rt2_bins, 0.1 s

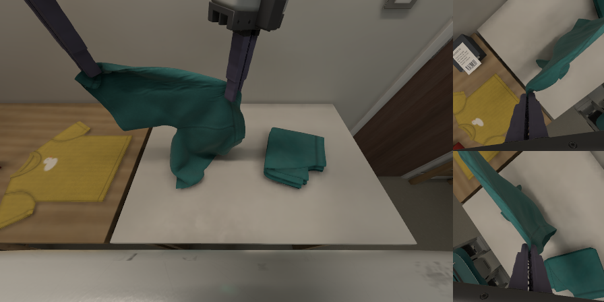R 440 -13 1087, -11 17 -98, 70 -68 -19, 3. L 447 262 1138, 4 0 -100, -53 -85 -2, 3. Base. Head 0 54. Camera 143 0 1291, 58 0 -81, 0 -100 0

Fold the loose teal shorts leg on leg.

0 128 128 134 128 124 135 254 129 128 136 128 126 128 254 128 128 128 128 128
